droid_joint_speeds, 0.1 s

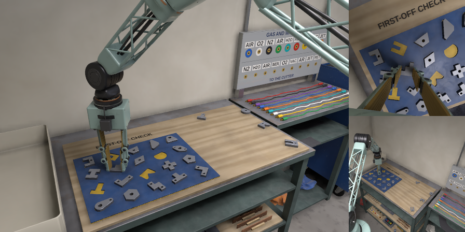R joints 59 53 80 0 47 64, 507 -787 904, 0 0 -100, -84 55 0, 41. Torso joints 154. Base. Camera 714 -21 1485, -45 -77 -45, -86 51 0

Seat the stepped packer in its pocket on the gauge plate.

[-0.01, -0.01, 0.03, 0.00, -0.02, 0.00, 0.68, 0.000, 0.000, 0.000, 0.00]
